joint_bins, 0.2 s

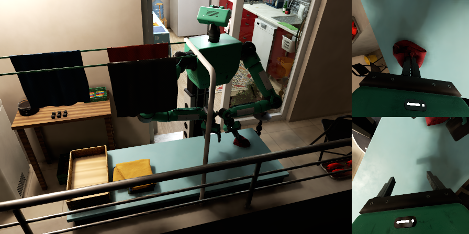R joints 51 51 -85 128 56 -74 -47, 379 -152 916, 2 20 -98, 81 57 13, 89. L joints 40 18 -95 111 19 -115 50, 369 67 842, 35 40 -85, -57 -63 -53, 4. Torso joints 772. Base. Camera 1483 -902 2013, -75 33 -58, 40 91 1

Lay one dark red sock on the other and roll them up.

128 128 128 128 128 128 128 206 128 128 128 128 128 128 128 38 128 128 128 128
